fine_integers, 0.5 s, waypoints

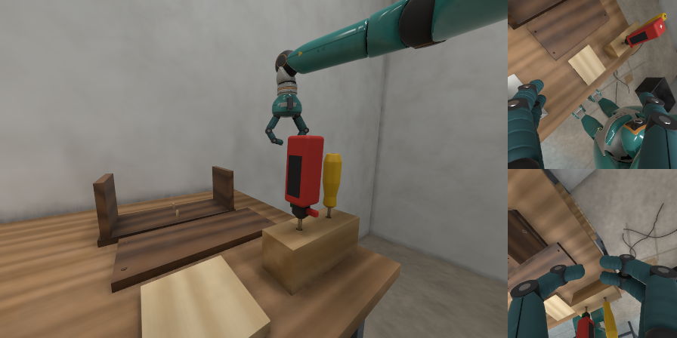R 559 -437 211, -1 -1 -100, -53 -85 1, 18, tips 0 -18 130, 12 17 130, -12 17 131. L 374 19 295, -1 -46 -89, -64 -68 36, 126, tips 0 75 145, 12 -74 146, -12 -74 147. Base. Camera 175 -52 211, 82 -56 -14, -57 -83 0
55908,-43745,21105,30152,-8579,-65,1766,0,-1800,12975,1152,1681,13037,-1152,1673,13085,37365,1929,29497,25213,-9130,2096,12610,0,7536,14515,1152,-7385,14625,-1151,-7405,14662,0,0,0

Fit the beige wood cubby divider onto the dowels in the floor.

55928,-43717,21090,30163,-8581,-65,1796,0,-1803,13001,1152,1690,13029,-1151,1699,13082,37289,-8348,16970,29621,-3369,254,12610,0,7529,14519,1151,-7355,14651,-1151,-7351,14667,2,3,-1
